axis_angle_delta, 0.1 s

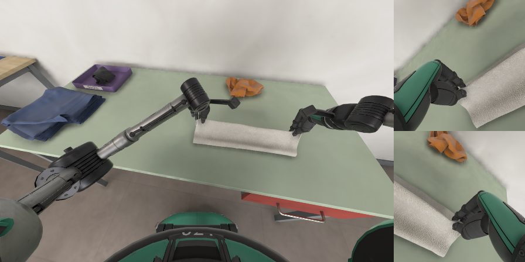R 439 -375 886, -1 1 -100, 99 -17 -1, 0, tips 14 36 124, 22 50 125, 2 50 126, -12 47 122, -28 49 109. L 500 -26 886, -2 1 -100, -99 17 2, 0, tips 16 -40 125, 21 -54 126, 3 -50 126, -13 -47 122, -28 -49 109. Base. Head 0 46. Camera 133 0 1288, 60 0 -80, 0 -100 0

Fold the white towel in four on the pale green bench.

right position: -0.3 0.1 0.4; rotation: 0.14 0.99 -0.04 0.1; thumb: 0.8 4.5 -2.6; index: -0.4 -2.6 -1.4; middle: 0.4 -1.3 -0.7; ring: 0.0 0.0 0.0; little: 0.0 0.0 0.0
left position: -0.3 0.1 0.4; gripper: 0.0; thumb: 0.6 -4.4 -2.7; index: -0.2 2.7 -1.4; middle: 0.2 1.4 -0.8; ring: 0.0 0.0 0.0; little: 0.0 0.0 0.0
base: 0.0 0.0 0.0
